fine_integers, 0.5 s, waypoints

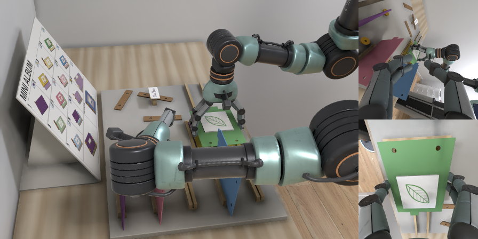R 375 -282 863, -1 2 -100, 100 0 -1, 113, tips 0 -66 146, 12 64 147, -12 64 147. L 554 -72 1024, -34 -84 -41, -37 -28 88, 23, tips 0 21 146, 12 -20 146, -12 -20 147. Base. Camera 669 601 1554, -17 -79 -59, -98 18 3
37514,-28249,86263,-22067,-22086,-31,11266,0,-6620,14620,1151,6359,14694,-1152,6353,14719,55402,-7239,102380,18995,-6178,-934,2346,0,2082,14565,1151,-1954,14612,-1152,-1993,14678,0,0,0

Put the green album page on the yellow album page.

37493,-28351,85907,-22224,-22058,84,9770,0,-4023,14867,1151,4388,14918,-1152,4480,14946,55400,-7242,102374,18991,-6177,-936,2365,0,2100,14572,1152,-1967,14607,-1152,-2049,14674,0,-4,2
